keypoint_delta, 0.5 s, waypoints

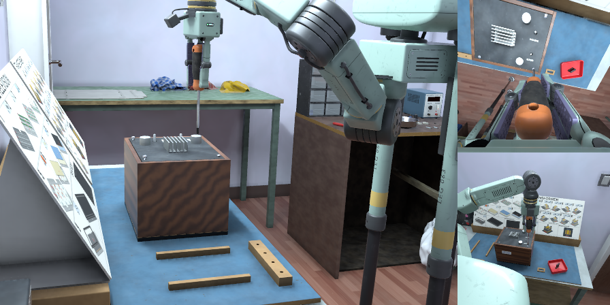R -60 134 1252, 0 100 0, -49 0 87, 28. Base. Camera 441, 1 24 97, 100 -4 0

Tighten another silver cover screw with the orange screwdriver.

R498499501495501542503501459 B500500500
